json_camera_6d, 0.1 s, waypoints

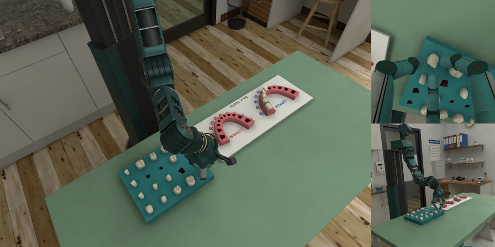R 56 146 788, 7 61 79, -86 43 -26, 26, tips 0 -21 153, 18 11 152, -19 11 152. Base. Camera 776, -7 -62 -78
{"arm": {"position": [0.056, 0.146, 0.788], "rotation": [0.497, 0.661, -0.562, -0.865, 0.430, -0.259], "gripper": 0.026, "thumb": [0.000, -0.021, 0.153], "index": [0.018, 0.011, 0.152], "middle": [-0.019, 0.011, 0.152]}, "base": [0.000, 0.000, 0.000]}

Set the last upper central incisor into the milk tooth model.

{"arm": {"position": [0.057, 0.152, 0.796], "rotation": [0.513, 0.652, -0.559, -0.856, 0.442, -0.270], "gripper": 0.027, "thumb": [0.000, -0.022, 0.152], "index": [0.019, 0.011, 0.153], "middle": [-0.019, 0.011, 0.152]}, "base": [0.000, 0.000, 0.000]}
